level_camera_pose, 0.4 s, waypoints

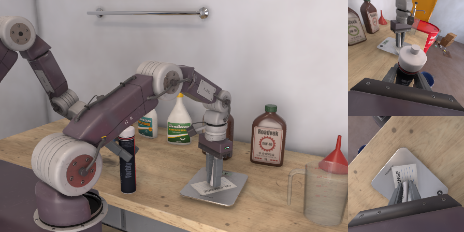R 125 507 989, 0 100 0, -51 0 86, 22. L -133 416 993, 79 57 -21, -26 0 -97, 48. Camera 546, 0 29 96, 100 0 0
R531627497500600500449500586022 L467604498579557479474500403048

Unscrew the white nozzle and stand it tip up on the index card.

R531628497500600499448501585000 L467604498579558479474500403042
